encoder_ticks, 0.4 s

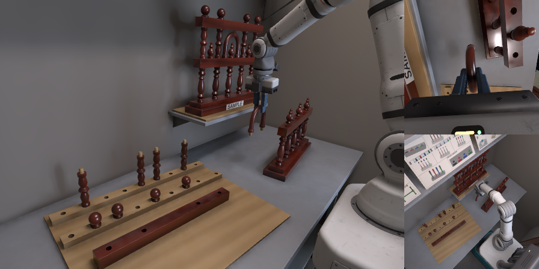R joints 18 19 106 -9 53 -103, 527 -182 255, 1 -13 -99, -100 0 -1, 17. Torso joints 507. Base. Camera 94 684 494, 59 -72 -36, -76 -65 6
2254,2260,3252,1945,2653,879,17,507,0,0,2048

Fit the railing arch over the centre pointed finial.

2396,2262,3169,1963,2708,679,0,507,0,0,2048
